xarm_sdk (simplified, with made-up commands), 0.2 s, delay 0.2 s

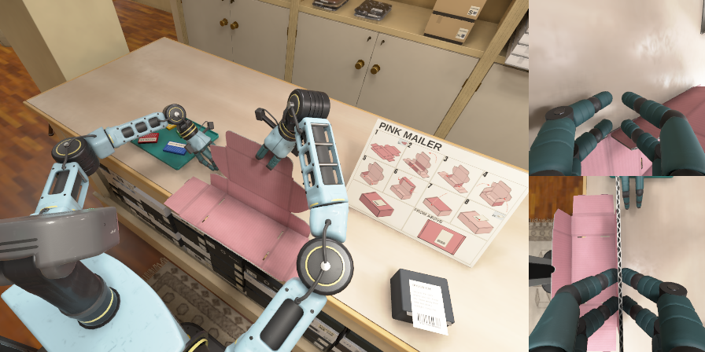R 531 -25 1156, -1 41 -91, 100 1 -1, 0, tips 19 -3 129, 19 9 129, -19 10 130, -19 -3 129. L 579 218 952, 12 -61 -78, -8 -79 61, 9, tips 18 13 131, 19 -13 131, -19 -13 131, -19 13 131. Base. Camera 78 -310 1701, 55 36 -75, 56 -83 2
right.set_servo_cartesian([531.4, -25.4, 1156.5, -179.3, -23.9, 90.2])
right.set_gripper_position(0)
right.move_thumb(18.6, -3.3, 128.8)
right.move_index(18.6, 9.3, 129.4)
right.move_middle(-18.6, 9.9, 129.8)
right.move_ring(-18.6, -2.6, 128.7)
left.set_servo_cartesian([579.5, 217.8, 951.8, 142.1, -8.3, 0.6])
left.set_gripper_position(71)
left.move_thumb(18.4, 12.9, 130.8)
left.move_index(18.6, -12.7, 131.0)
left.move_middle(-18.6, -12.9, 131.1)
left.move_ring(-18.6, 12.8, 131.0)
base.move(0.0, 0.0, 0.0)

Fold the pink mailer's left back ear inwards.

right.set_servo_cartesian([531.7, -24.7, 1153.6, -179.2, -24.0, 90.2])
right.move_thumb(18.5, 15.7, 116.8)
right.move_index(18.6, -21.7, 108.5)
right.move_middle(-18.6, -21.8, 108.1)
right.move_ring(-18.6, 26.2, 106.9)
left.set_servo_cartesian([522.0, 197.6, 939.8, 141.0, -8.7, 7.4])
left.set_gripper_position(74)
left.move_thumb(18.4, 13.2, 130.3)
left.move_index(18.6, -13.1, 131.2)
left.move_middle(-18.6, -13.2, 131.2)
left.move_ring(-18.6, 12.7, 131.2)
base.move(0.0, -0.2, 0.0)
